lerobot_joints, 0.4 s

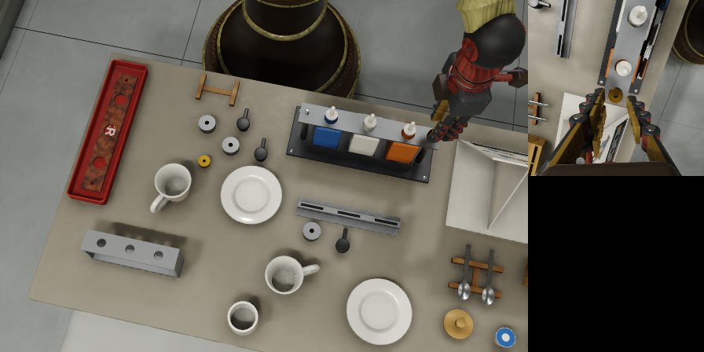R joints -59 30 26 73 0 51 109, 383 577 185, 0 0 -100, -77 -64 0, 30. Torso joints 255. Camera 965 582 1221, -29 -19 -94, -57 82 0
{"j1.pos": -58.6, "j2.pos": 29.9, "j3.pos": 25.5, "j4.pos": 73.3, "j5.pos": -0.1, "j6.pos": 50.7, "j7.pos": 109.2, "grip.pos": 23, "t1.pos": 255.2}

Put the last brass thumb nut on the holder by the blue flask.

{"j1.pos": -54.3, "j2.pos": 26.4, "j3.pos": 26.2, "j4.pos": 76.4, "j5.pos": 0.0, "j6.pos": 50.7, "j7.pos": 96.5, "grip.pos": 23, "t1.pos": 255.2}
